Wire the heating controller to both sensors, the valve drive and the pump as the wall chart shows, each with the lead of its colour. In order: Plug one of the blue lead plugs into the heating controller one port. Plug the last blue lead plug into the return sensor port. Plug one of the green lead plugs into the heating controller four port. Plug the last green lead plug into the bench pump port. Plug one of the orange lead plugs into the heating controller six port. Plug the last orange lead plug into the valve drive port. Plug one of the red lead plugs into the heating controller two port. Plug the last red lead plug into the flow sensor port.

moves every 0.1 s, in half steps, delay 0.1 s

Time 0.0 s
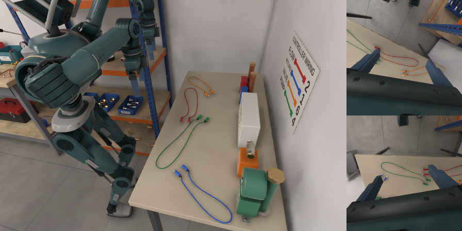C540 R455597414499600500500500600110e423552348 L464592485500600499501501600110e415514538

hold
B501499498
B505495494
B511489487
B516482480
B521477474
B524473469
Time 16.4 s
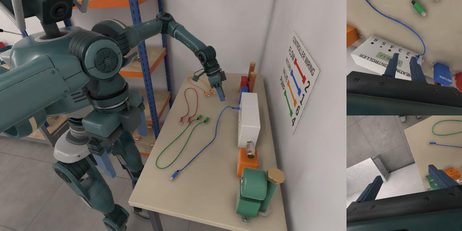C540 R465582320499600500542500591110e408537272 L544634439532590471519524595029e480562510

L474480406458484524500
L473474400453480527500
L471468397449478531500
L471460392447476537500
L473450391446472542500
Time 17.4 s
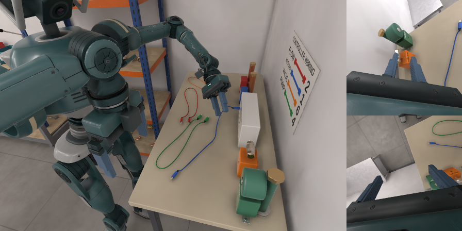C540 R465582320499600500542500591110e408537272 L532612386513548413441574533029e492565499

L509442426450458574500e525514467
L514452435455456578500e522522469
L519464441458456584500
L521478449462456586500
L522496458467456588500e520522463
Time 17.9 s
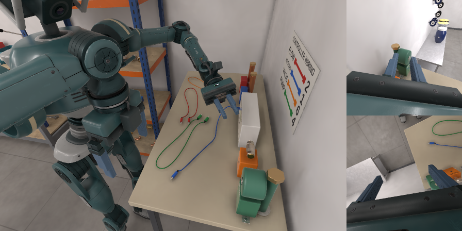C540 R465582320499600500542500591110e408537272 L535600368525522406404517479029e498569490

L518510462471456590500e517530465
L514530472477456593500e514534464
L511544480482454593500e512530468
L507560492489450594500e509532467
L497572499495450593500e507532471
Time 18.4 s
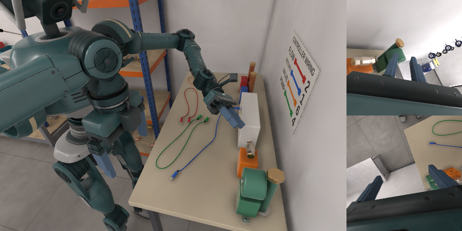C540 R465582319499600500542500591110e408538272 L539606360542531415440439448029e503575481

L482580505501452591500e505530472
L465584508505454587500e503532473
L447580512510458582500e503526473
L433574512513462580500e501528474
L424564516515468574500e499526478
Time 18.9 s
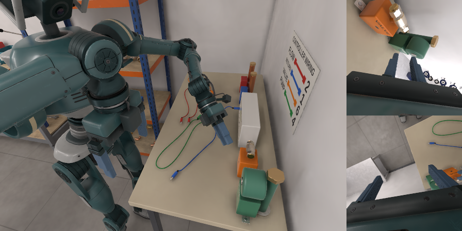C540 R465582319499600500542500591110e408538272 L531627362536567435523426437029e504584473

L417556515518474568500e498526480
L415544516519478563500e497524479
L417532515521482557500e498522480
L419524516520486551500e497520483
L427516516518490545500e497518486
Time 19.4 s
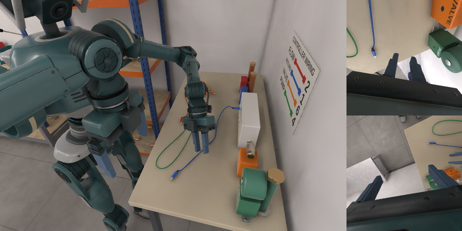C540 R465582320499600500542500591110e408537272 L509639366502588453571465439029e503590468

L435510516517492539500e498514488
L446504514515494531500e497512490
L456500511511496524500
L465500508508498518500
L478500506507498512500
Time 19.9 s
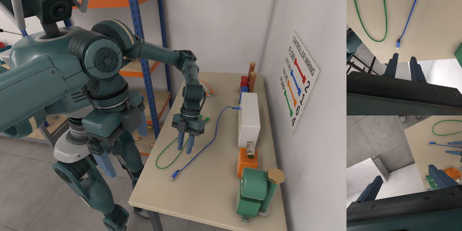C540 R465582320499600500542500591110e408537272 L494640370479591464580495441029e503594465

L490500503
L498500501501500502500
L500500500
L500500500
hold
L498510497500500500497
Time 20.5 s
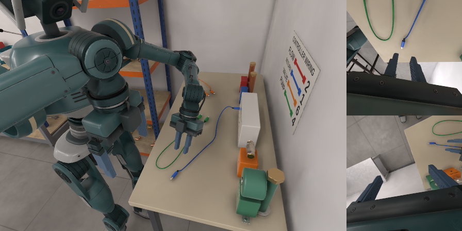C540 R465582320499600500542500591110e408537272 L492640371475591466581500441029e503594464

L490530490
L484552484
L481566479
L478570478499502498500
L479566480
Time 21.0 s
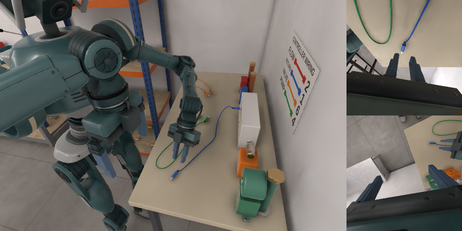C540 R465582319499600500542500591110e408537272 L488652367475591466581500441026e501599461

L483556482
L488546484
L490536487
L492526491
L494514494
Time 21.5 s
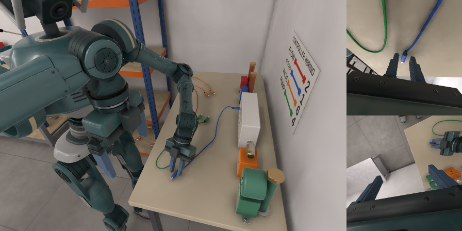C540 R465582319499600500542500591110e408537272 L484665363475591466580500440026e497606456

L499506498
hold
L500500500500500500474
hold
hold
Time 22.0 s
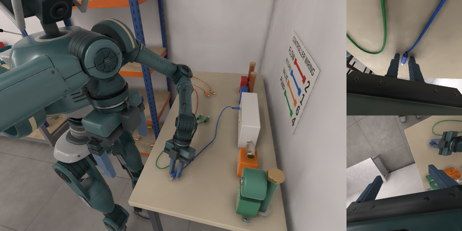C540 R465582320499600500542500591110e408537272 L484666362475591466580500440018e497607455

L502500499
hold
hold
hold
L503472505500496500500
L510442517500490500500
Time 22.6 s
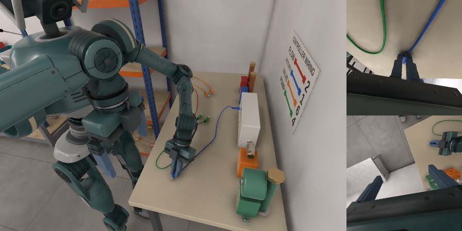C540 R465582320499600500542500591110e408537272 L484666362475591466580500440011e497607455

L527430540500480500500
L541442564499470503500
L555464584499462503500
L560486594500458500500
L563498600500456500500
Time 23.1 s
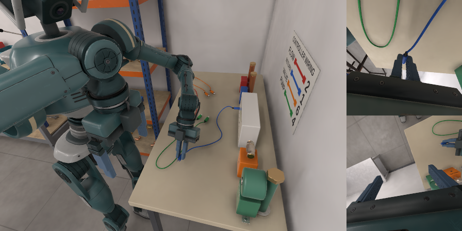C540 R465582319499600500542500591110e408537272 L492652375482590461591500458011e498599471

L563500600500456500500
L563500600500454500500
L565500599500450500500
L565500599500448500500
L563498600500448500500
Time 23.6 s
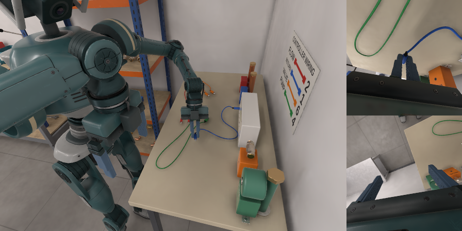C540 R465582320499600500542500591110e408537272 L509651401500590457600500500011e488589495

L564498601500448500500
L564498601500448500500
L564500601501448502500
L565498603500448500500
L563500602500450500500
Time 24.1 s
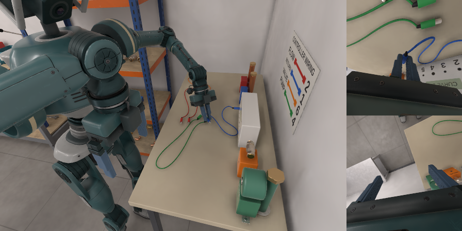C540 R465582320499600500542500591110e408537272 L526651427519591462589500546011e479576509

L564500604500450500500
L565498603500450500500
L565498603500452500500
L564498604500454500500
L564500604500456500500
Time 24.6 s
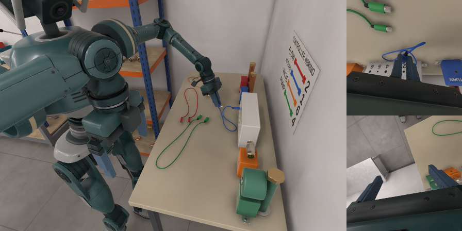C540 R465582319499600500542500591110e408537272 L543651454534590474560500580011e474568513

L567506598500458500500
L570514587500464500500
L567522565500474500500
L558524541502484499500e525532479
L533518518502492499500
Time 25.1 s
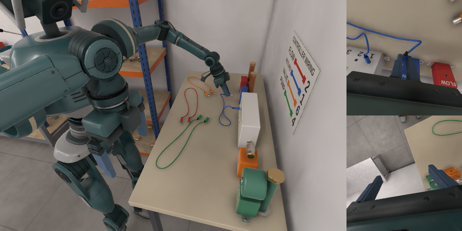C540 R465582320499600500542500591110e408537272 L560653478540591487530501595011e475571512

hold
hold
L500500500500500500500
L500500500
L503500501
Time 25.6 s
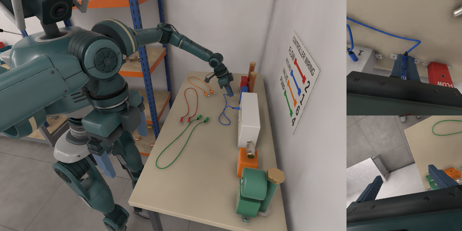C540 R465582320499600500542500591110e408537272 L565655480541590489526500596011e478574510

L511496507
L521496513500498500500
L524496510
L520498503
L520498498
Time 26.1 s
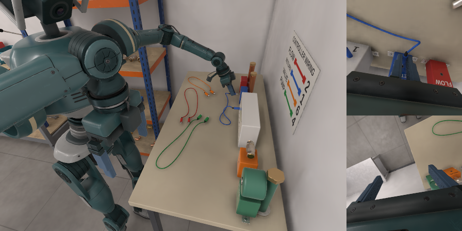C540 R465582320499600500542500591110e408537272 L568655482541591489526500597011e479576508

L518500495
hold
hold
hold
L514500497
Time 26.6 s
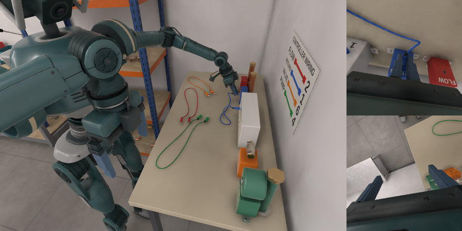C540 R465582320499600500542500591110e408537272 L571655481541591489526500597011e481578506

L525498495
L528498493
L528500493
hold
hold
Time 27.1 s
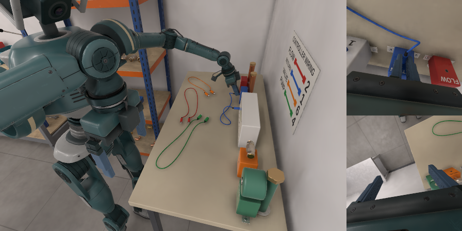C540 R464582320500600500542500591110e408537272 L573655481539592489526500597011e484580504

L511498499
L501500502
L498500501
hold
L500498500
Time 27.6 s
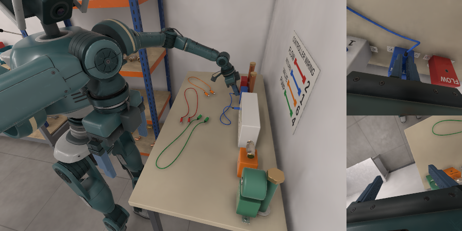C540 R465582319499600500542500591110e408538272 L573655481541591489526500597011e483579505

hold
L500498500500500500518
hold
hold
hold
L496498500
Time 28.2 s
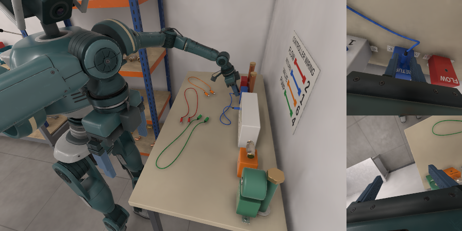C540 R465582319499600500542500591110e408537272 L573654481541591489526500597029e482579505

L482480496500498500500
L465462487500494500500
L445468464500478500500
L430490441498460501500
L425506428498448501500
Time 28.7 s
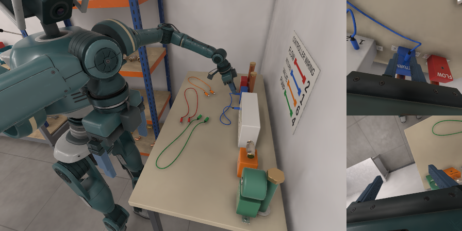C540 R465582320499600500542500591110e408537272 L564649476542591494515500599029e478572510

L426510427498440501500
L426510427498436501500
L426510427498434501500
L426510427498432501500
L425510428498434501500e537552451
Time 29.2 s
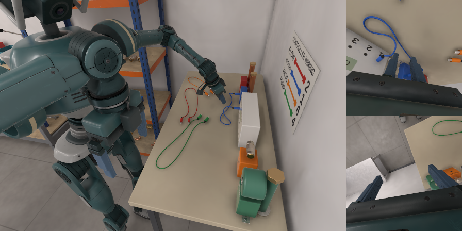C540 R465582320499600500542500591110e408537272 L547651459540591514467500594029e480578507

L425512428498436501500e536558443
L428516430500442500500e532562438
L437528442501452502500
L450534457501464502500
L471526477500480500500
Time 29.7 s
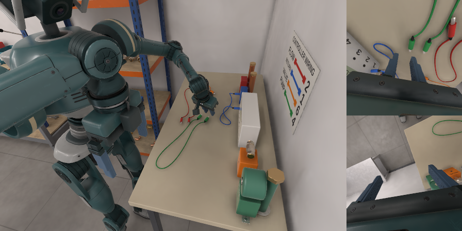C540 R465582319499600500542500591110e408537272 L528655441528590532424501565029e488593493

L491510492500492500500
hold
hold
L501512513
L502524524
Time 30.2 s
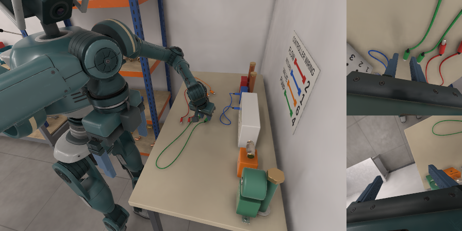C540 R465582319499600500542500591110e408537272 L524658438525590535418500557029e488597490

L503532526
L507530517
L506524510
L505516504
hold
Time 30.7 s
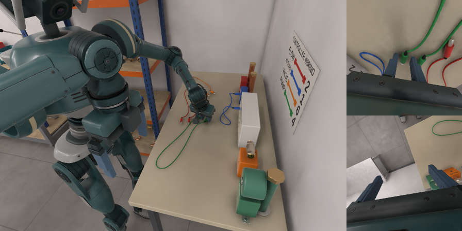C540 R465582319499600500542500591110e408537272 L525665442524590535418500557029e487597492

hold
hold
L500502500498500501471
hold
hold
hold
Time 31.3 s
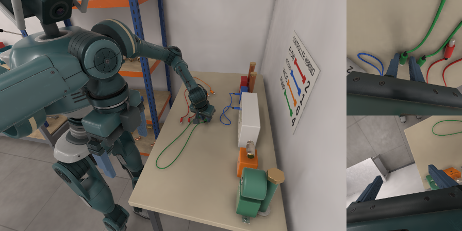C540 R465582320499600500542500591110e408537272 L525665443524591535418500557019e486597492

hold
L502502499
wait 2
L509478492499508498500
L518456483499520498500
L526448474500542500500
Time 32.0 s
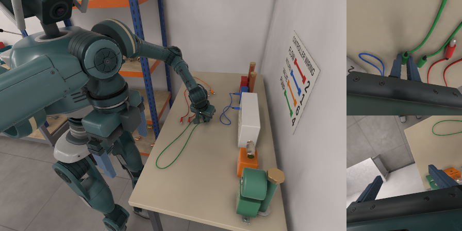C540 R465582320499600500542500591110e408538272 L526664442525591534419500559013e487597492

L531460466502562499500
L537474463502572499500
L537484460500574500500e506474510
L537490460500574500500e507476508
L537494460500572500500e504480507
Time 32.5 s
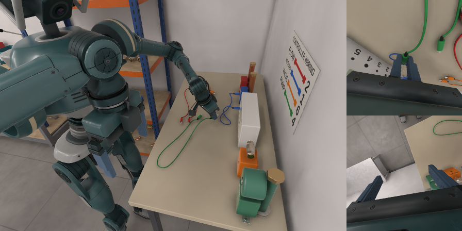C540 R465582320499600500542500591110e408538272 L536655433540591514466500594013e489590494

L538498458500572500500
L543498457499570498500
L545502461499554498500
L541504467500534500500
L526502481502518499500
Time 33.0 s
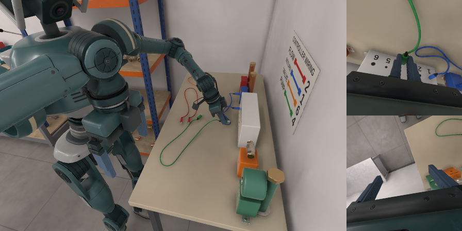C540 R465582320499600500542500591110e408537272 L545655423541591492519501598013e490588493

hold
L500500500
hold
L501500502
L511502507
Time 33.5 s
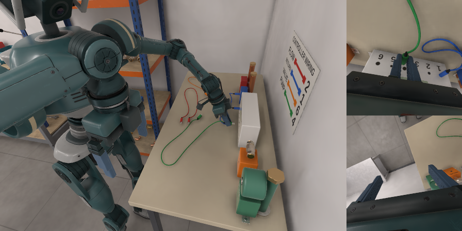C540 R465582320499600500542500591110e408537272 L548655420541591489526500596013e492589491

L520502511499498503500
L525502507
L522500499500500500500
L519498496
L519498496
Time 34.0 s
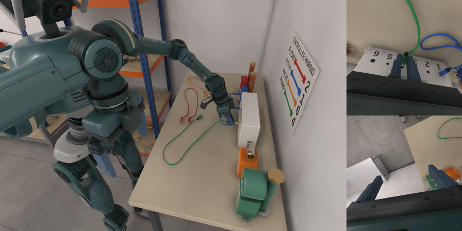C540 R465582319499600500542500591110e408537272 L553655422540591489526500597013e493589490

L522500494
L527500494
L527500494
L527500494
L522500494
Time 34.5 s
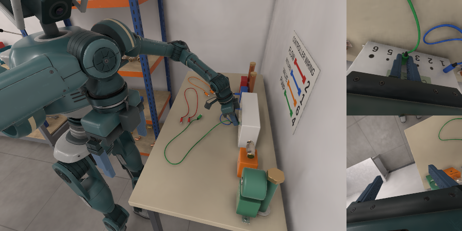C540 R464582320499600500542500591110e408537272 L557655421539592489526500597013e494590487

L520500495
L509500500
L498500501
L497500502
hold
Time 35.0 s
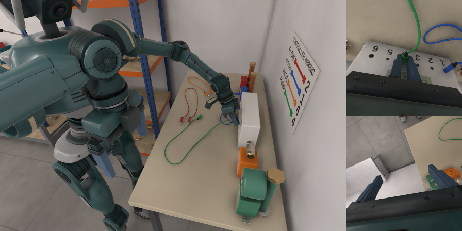C540 R465582319499600500542500591110e408537272 L557655421539591489526500597013e494590487

hold
hold
L497500502500500500516
hold
hold
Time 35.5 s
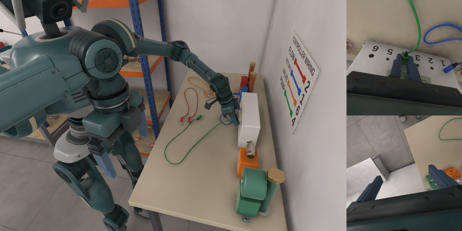C540 R465582319499600500542500591110e408537272 L557655421540591489526500597018e494590488

hold
L498498501
L482480505500496500500
L462464515500490500500
L441470529500468500500e485478534
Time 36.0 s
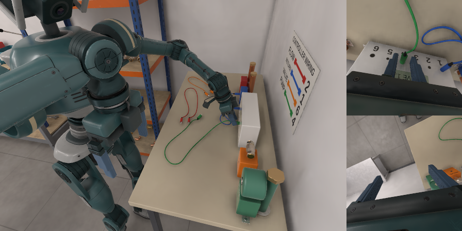C540 R465582319499600500542500591110e408537272 L554652422540591490524500597029e493589489

L427490541498444501500
L426504544498432501500
L428508543500428500500
L431510541501428502500
L431512541501428502500
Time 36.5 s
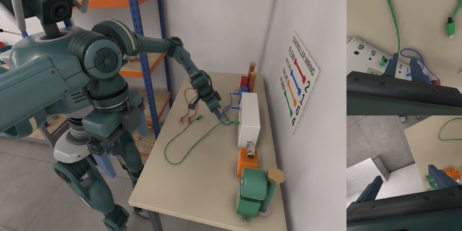C540 R465582319499600500542500591110e408538272 L536651432541591511472500596029e489587496

L430514539500430500500
L430520539500430500500
L436528537500438500500
L447534528500450500500e491512500
L468524516500470500500
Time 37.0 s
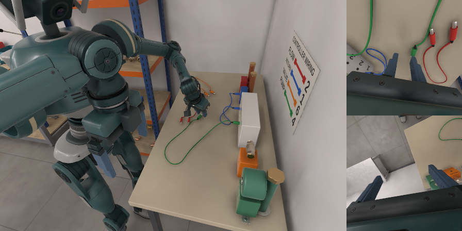C540 R465582320499600500542500591110e408537272 L517657443526591533421501561029e485593496

hold
hold
hold
hold
L500512512
L501526522
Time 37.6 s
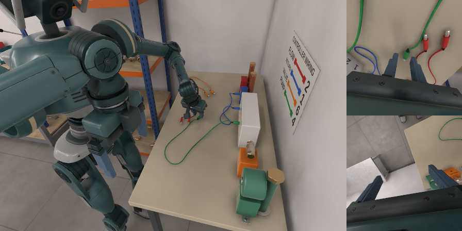C540 R465582320499600500542500591110e408537272 L516658444525591535418501557029e485593496

L504532523
L506528515
L505522509
L503516505
hold
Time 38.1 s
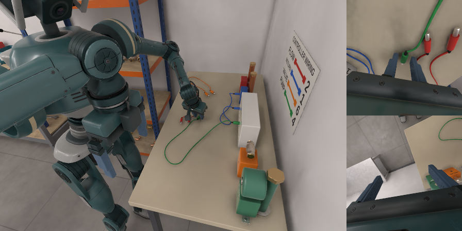C540 R465582319499600500542500591110e408537272 L517664448525591535418500557029e483593498

hold
L500502500500500500471
hold
hold
hold
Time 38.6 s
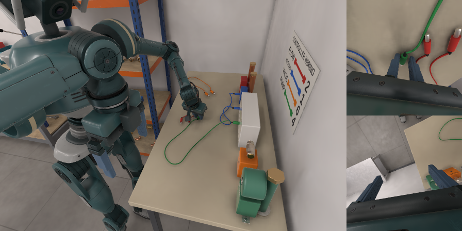C540 R465582320499600500542500591110e408537272 L517665449524590535418500557017e483593498

hold
hold
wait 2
L502472492498502501500
L503444480500506500500
L504432454500516500500
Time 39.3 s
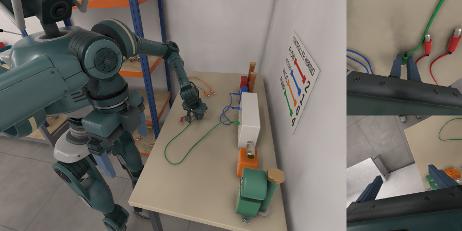C540 R465582320499600500542500591110e408537272 L517662447525591534418501558013e484592498

L501440426500526500500
L504462401500530500500
L503484388502534499500e541538419
L503498383502536499500e540534413
L502498382500538500500
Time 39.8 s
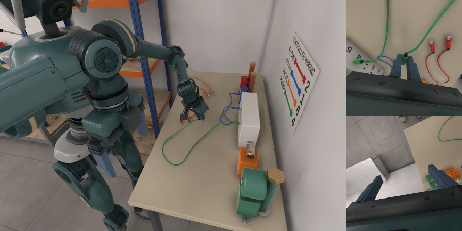C540 R465582320499600500542501591110e408537272 L518651428531591528433500574013e491597486

L502498382500538500500
L502498382499538498500
L503498383499540498500
L502498386498540501500e520502417
L502498386498540501500e518494418
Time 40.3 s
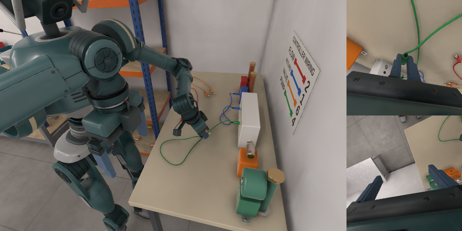C540 R465582319499600500542500591110e408537272 L518651397539590516462500593013e498603463

L501498384499540498500e513494417
L500498383499538498500e506494414
L501498380500538500500e502492414
L502498382500538500500e499488413
L501500384500536500500e493486414
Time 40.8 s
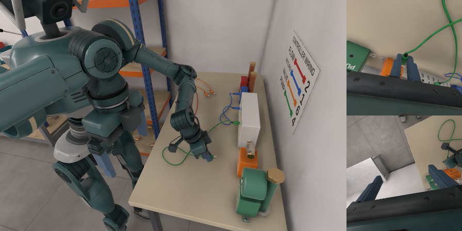C540 R465582320499600500542501591110e408537272 L519651366542591502497500600013e501601440

L508504385498532501500e487486416
L516512390498528501500e480486417
L523522411497522499500e480488428
L527524439499514498500
L520516470
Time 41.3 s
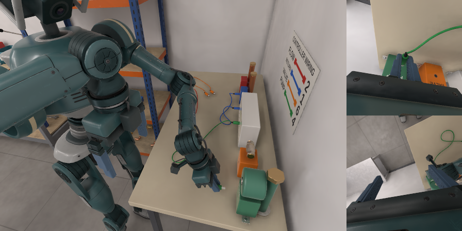C540 R465582319499600500542500591110e408537272 L521653338541591490524500597013e497598418

L508508491
L503502501
hold
hold
hold
L511500507
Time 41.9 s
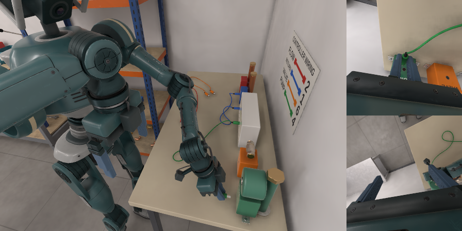C540 R465582320499600500542500591110e408537272 L524655334541591489526500596013e495597414

L523500512
L528500509
L525500500
L522500494
L519498494
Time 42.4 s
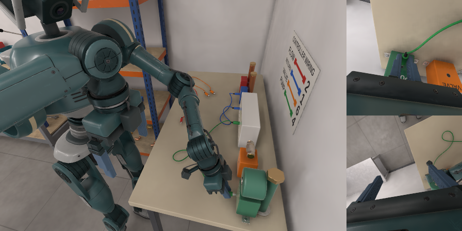C540 R465582320499600500542500591110e408537272 L530656335541591489526500597013e496597415

L522498494
L528500496
L528500493
L529500495
hold
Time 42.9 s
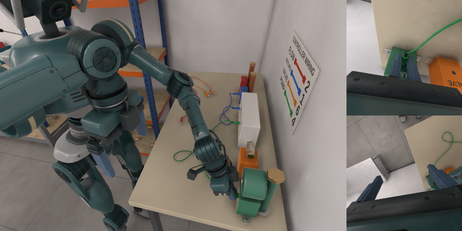C540 R464582320499600500542500591110e408537272 L533655334539592490526500597013e495595411

L521500497498500497500
L511500499
L501500502
L499500503
L499500503
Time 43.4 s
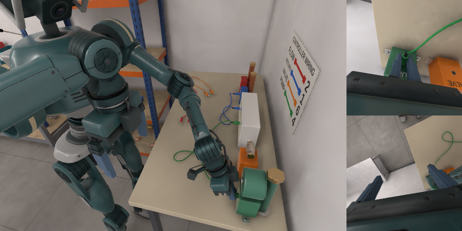C540 R465582319499600500542500591110e408537272 L533655334539591489526500596013e495595412

hold
hold
L499500503500498500515
hold
hold
